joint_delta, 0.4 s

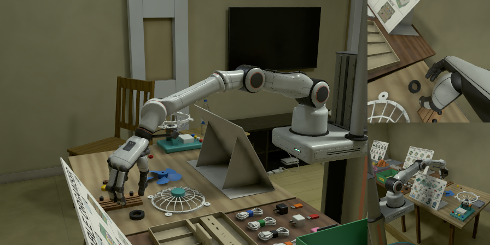R joints -11 69 38 7 44 -42, 907 224 68, 1 0 -100, 87 50 1, 66, tips 21 23 177, 33 110 178, 9 110 178, -14 57 94, -30 55 84. Torso joints 583. Base. Camera 1097 1403 631, -29 -92 -26, -95 31 -1

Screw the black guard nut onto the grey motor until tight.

R490499520506475513501t500500500i500500500m500500500r500500500l500500500 B500500500
